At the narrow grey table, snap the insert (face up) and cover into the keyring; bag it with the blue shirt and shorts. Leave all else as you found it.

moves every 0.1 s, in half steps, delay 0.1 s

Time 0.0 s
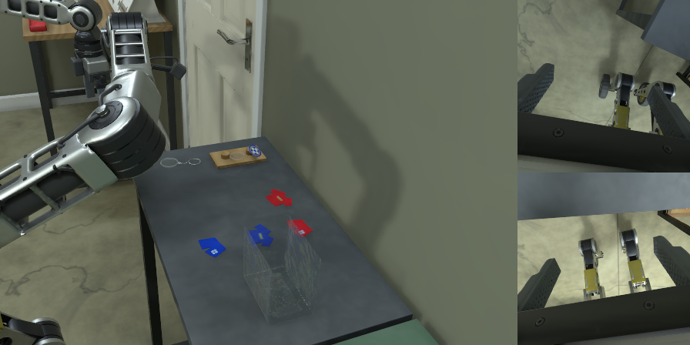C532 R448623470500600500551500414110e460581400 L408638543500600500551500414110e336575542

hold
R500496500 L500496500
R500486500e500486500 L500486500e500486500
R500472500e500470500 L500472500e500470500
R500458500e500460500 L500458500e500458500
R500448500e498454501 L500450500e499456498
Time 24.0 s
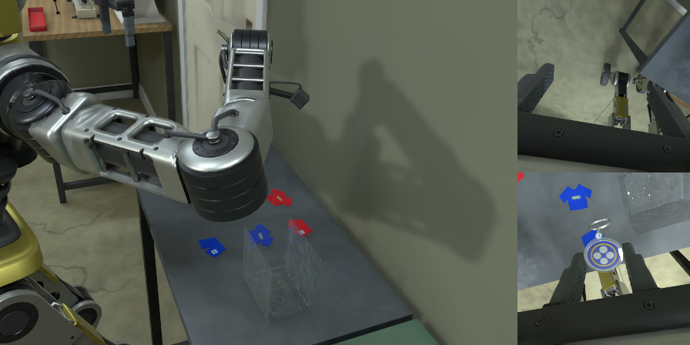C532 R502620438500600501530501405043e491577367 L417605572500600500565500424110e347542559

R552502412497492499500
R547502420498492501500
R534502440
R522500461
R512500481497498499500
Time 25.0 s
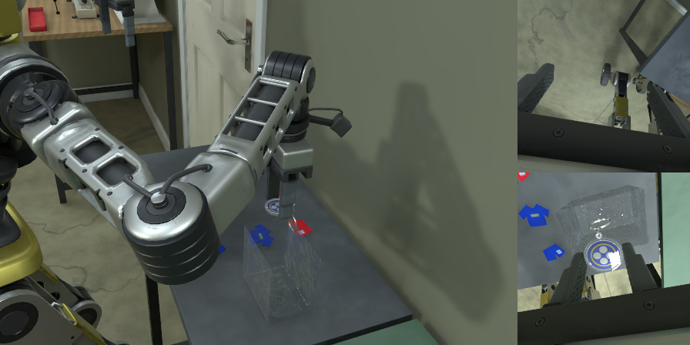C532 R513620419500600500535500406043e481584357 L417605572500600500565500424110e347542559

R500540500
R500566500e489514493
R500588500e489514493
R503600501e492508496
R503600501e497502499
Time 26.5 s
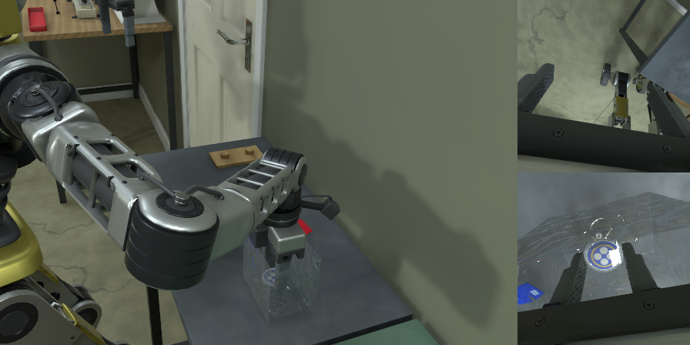C532 R513658419500600500535500406043e481586357 L417605572500600500565500424110e347542559

R500500500500500500509
hold
hold
hold
hold
R500484500
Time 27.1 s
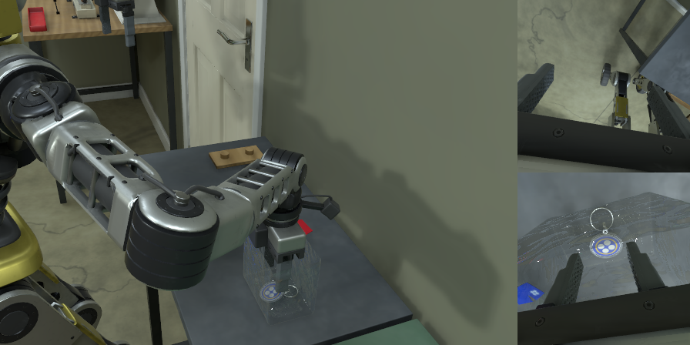C532 R513658419500600500535500406052e481586357 L417605572500600500565500424110e347542559

R500464500
R500438500
R500418500
R499406504
R498406513500500500484
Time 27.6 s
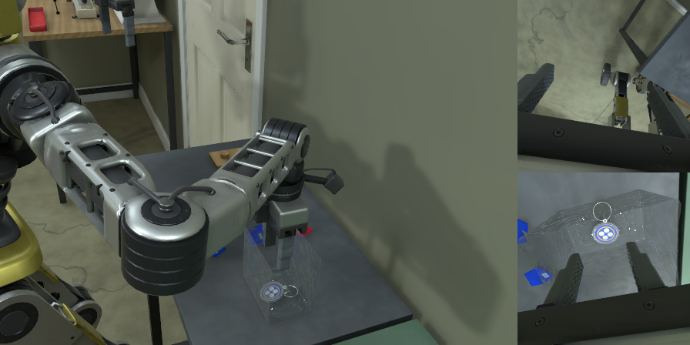C532 R513640419500600501535500406052e479586355 L417605572500600500565500424110e347542559

R495420540500502500500
R492442568498506501500
R488474589498508501500
R486502596500508500500e558460569
R487532591501506502500e551466569
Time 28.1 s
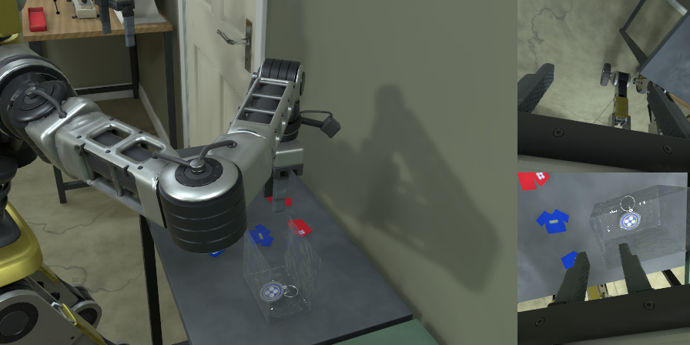C532 R511628438500600500530500405036e492578368 L417605572500600500565500424110e347542559

R488554582501506502500e544472572
R491572571502506499500e536492562
R493580560e531504559
R494582549502504499500e527510554
R495578540e521514550
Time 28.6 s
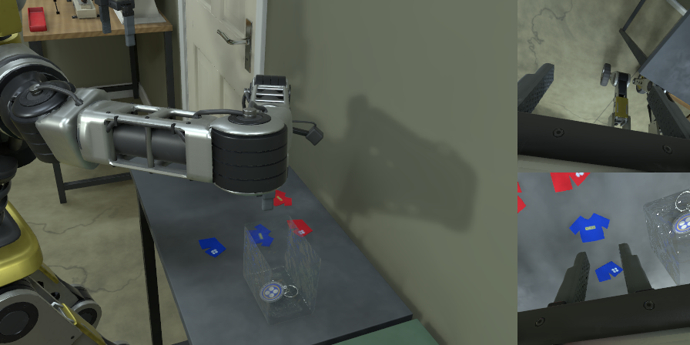C532 R508646456500600500526500403036e502576386 L417605572500600500565500424110e347542559

R496560527e514512533
R498538511
R499518503
hold
hold
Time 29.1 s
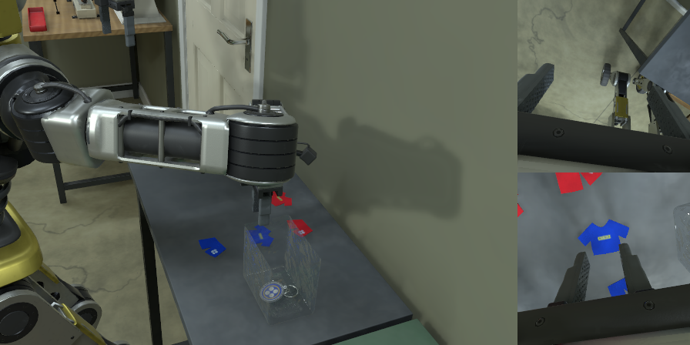C532 R507656459500600500525500403036e504578391 L417605572500600500565500424110e347542559

hold
R502516499
R502534499
R502546499
R502546499
R499538498
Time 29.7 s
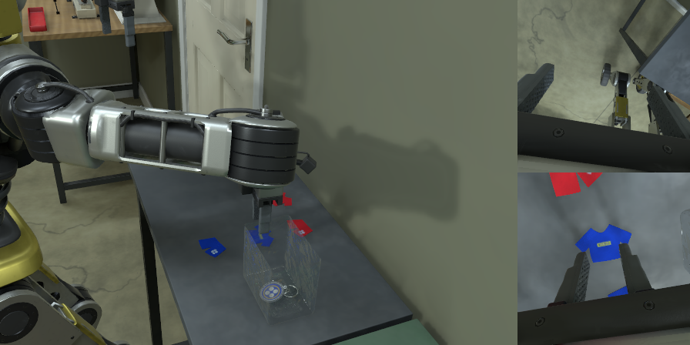C532 R508663459500600500525500403036e505581393 L417605572500600500565500424110e347542559

R499526498
hold
hold
hold
R500504500500500500490
R500504500500500500490
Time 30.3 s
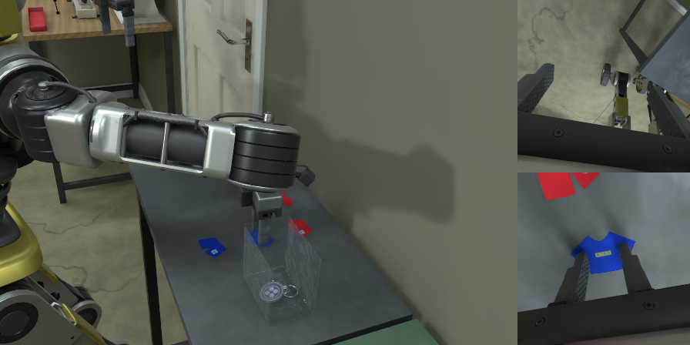C532 R508667459500600500525500403036e505582393 L417605572500600500565500424110e347542559

R500504500500500500490
R500504500501500502497
hold
hold
hold
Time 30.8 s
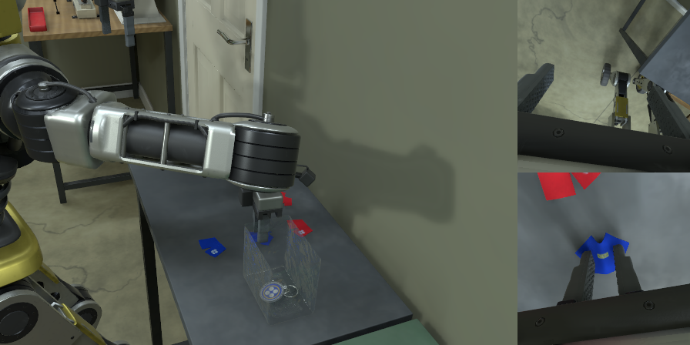C532 R508667459500600500525500403024e505582393 L417605572500600500565500424110e347542559

R500502500500500500490
R500502500500500500490
R500502500500500500497
hold
R500502500500500500497
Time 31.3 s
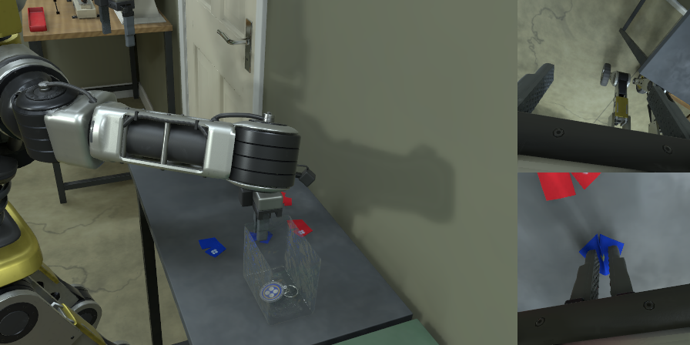C532 R508667459500600500525500403011e505582393 L417605572500600500565500424110e347542559

hold
R500500500500500500495
R500498500
R500494500
R500488500
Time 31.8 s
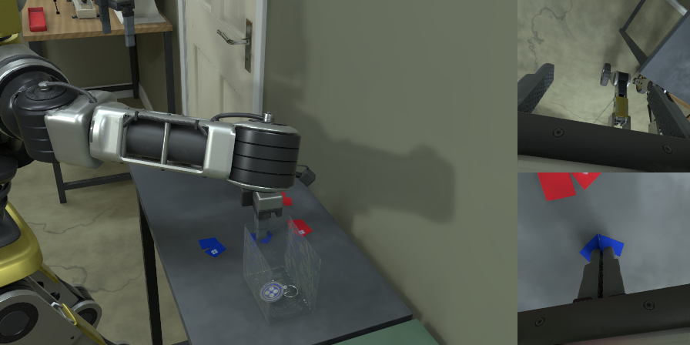C532 R508667459500600500525500403002e505582393 L417605572500600500565500424110e347542559

R500484500
R499478498
R500474500
R500470500
R500476500
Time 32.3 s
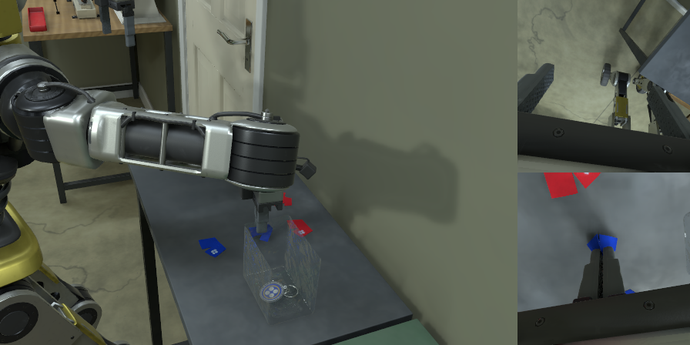C532 R508662459500600501525500403002e504581392 L417605572500600500565500424110e347542559

hold
R500498500
hold
hold
R501486496
R503466490e494484487
